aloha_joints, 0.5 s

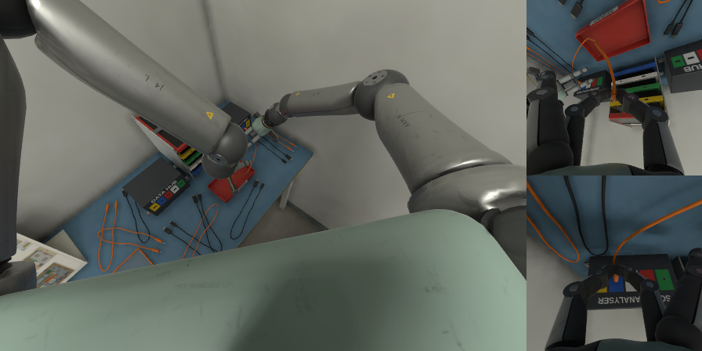R joints 80 18 -125 60 -17 5 9, 730 -79 63, 42 39 -82, -69 72 -1, 0, tips 0 -8 145, 23 99 132, 0 4 147, -23 99 133. L joints 117 -3 -131 125 -62 -24 133, 477 54 222, 54 8 -84, -16 99 -1, 3, tips 0 11 145, 23 -86 142, 0 -10 147, -23 -86 142. Torso joints 887. Base. Camera 120 -13 755, 47 -9 -88, -19 -98 0
[2.047, -0.060, -2.285, 2.177, -1.082, -0.419, 2.313, 0.02, 0.000, 0.011, 0.145, 0.023, -0.086, 0.142, 0.000, -0.010, 0.147, -0.023, -0.086, 0.142, 1.400, 0.315, -2.190, 1.045, -0.292, 0.083, 0.155, 0.00, 0.000, -0.008, 0.145, 0.023, 0.099, 0.132, 0.000, 0.004, 0.147, -0.023, 0.099, 0.133, 0.887, 0.000, 0.000, 0.000]

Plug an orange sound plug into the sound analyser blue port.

[2.045, -0.054, -2.288, 2.176, -1.077, -0.421, 2.305, 0.00, 0.000, -0.004, 0.138, 0.023, -0.086, 0.142, 0.000, 0.013, 0.135, -0.023, -0.087, 0.142, 1.387, 0.256, -2.176, 0.956, -0.305, 0.117, 0.159, 0.00, 0.000, 0.009, 0.136, 0.023, 0.089, 0.140, 0.000, -0.022, 0.132, -0.023, 0.085, 0.141, 0.887, 0.000, 0.000, -0.001]
